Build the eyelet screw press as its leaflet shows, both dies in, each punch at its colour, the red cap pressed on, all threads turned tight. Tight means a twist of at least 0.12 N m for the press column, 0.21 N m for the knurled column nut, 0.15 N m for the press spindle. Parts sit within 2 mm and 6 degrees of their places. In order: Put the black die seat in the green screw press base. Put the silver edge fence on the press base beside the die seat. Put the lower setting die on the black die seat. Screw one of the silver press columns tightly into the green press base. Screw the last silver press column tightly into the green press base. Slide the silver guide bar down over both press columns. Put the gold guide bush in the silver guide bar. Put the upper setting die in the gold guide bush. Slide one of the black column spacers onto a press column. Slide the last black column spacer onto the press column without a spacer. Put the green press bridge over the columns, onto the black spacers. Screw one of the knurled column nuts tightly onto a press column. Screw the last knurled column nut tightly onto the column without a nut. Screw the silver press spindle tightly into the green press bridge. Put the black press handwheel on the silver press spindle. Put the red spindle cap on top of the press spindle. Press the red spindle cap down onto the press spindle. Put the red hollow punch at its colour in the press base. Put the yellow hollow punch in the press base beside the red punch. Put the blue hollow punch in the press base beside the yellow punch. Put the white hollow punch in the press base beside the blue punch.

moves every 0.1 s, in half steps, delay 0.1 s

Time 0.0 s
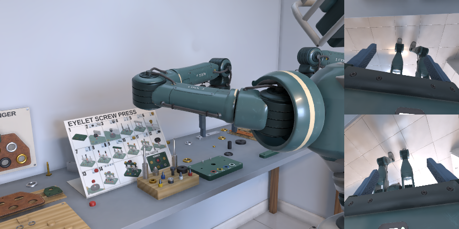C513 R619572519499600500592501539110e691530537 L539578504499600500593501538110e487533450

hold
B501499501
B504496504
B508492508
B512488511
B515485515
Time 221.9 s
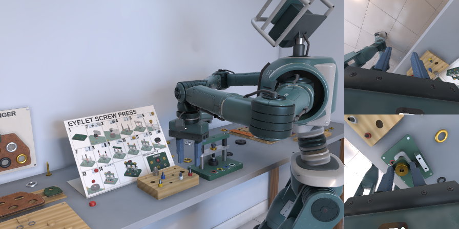C513 R532602562499600499456501590037e562549631 L512593473500600500416500554046e552543410

R500500500500400500500
R500500500500438500500
R500500500500478500500
hold
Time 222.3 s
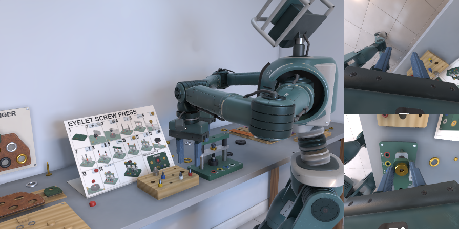C513 R532602562499600499419500559037e562548631 L512593473500600500416500554046e552543410

hold
R500500500500500500463
hold
hold
hold
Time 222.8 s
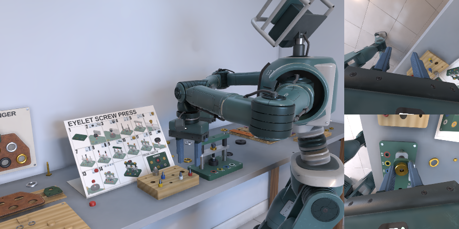C513 R532602562499600499419500559027e562548631 L512593473500600500416500554046e552543410

hold
hold
R500500500500524500500
R500500500500568500500
R500500500500598500500
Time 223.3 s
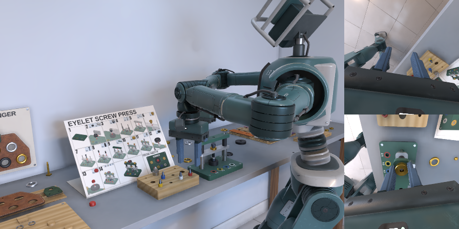C513 R532602562499600499429500570027e562548631 L512593473500600500416500554046e552543410

R500500500500606500500
R500500500500606500500
R500500500500608500500
R500500500500608500500
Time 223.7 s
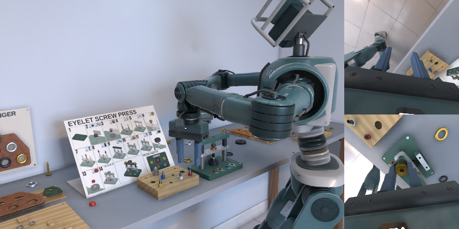C513 R532602562499600499500501600027e562550631 L512593473500600500416500554046e552543410

R500500500500608500500
R500500500501608499500e499498499
R500500500501608499500
R500500500500608500500
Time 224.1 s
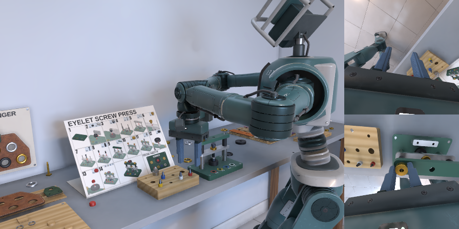C513 R532602562500600499573501569027e562550631 L512593473500600500416500554046e552543410

R500502500501608501500
R500502500501608501500
R500502500500608500500
R500502500500608500500
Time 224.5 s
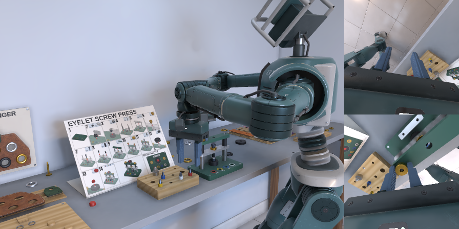C513 R532602562500600499600500495027e562552631 L512593473500600500416500554046e552543410

R500502500500608500500
R500502500500596500500
R500502500500576500500
R500502500500560500500
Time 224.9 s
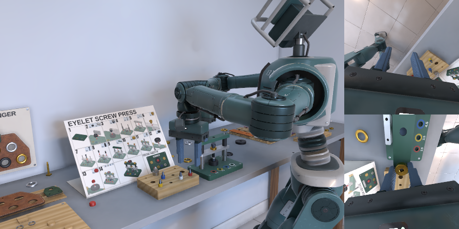C513 R532602562499600499566499425027e562553630 L512593473500600500416500554046e552543410

R500502500501554499500
R500502500501542499500
R500502500500522500500
hold
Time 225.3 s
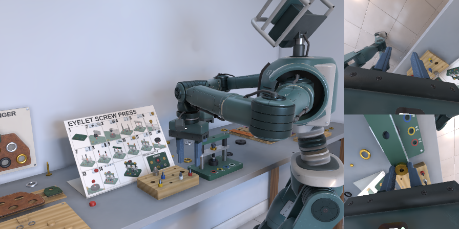C513 R532602562500600499543499409027e562554630 L512593473500600500416500554046e552543410

hold
R500502500500500500512
hold
hold
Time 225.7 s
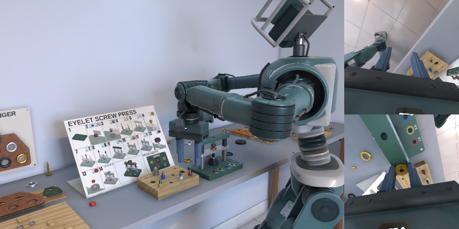C513 R531602562499600499542499409036e562554630 L512593473500600500416500554046e552543410

hold
R501498499
R500480500
R498460506501496499500
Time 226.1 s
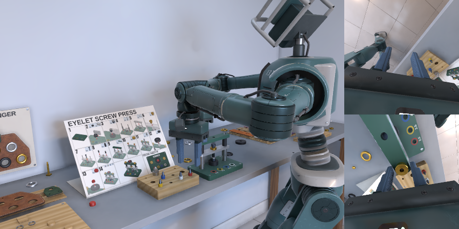C513 R532601562500600499542499409039e562553630 L512593473500600500416500554046e552543410

R489458530501484496500
R481472558504472493500
R474500581505464491500
R470522594506460490500
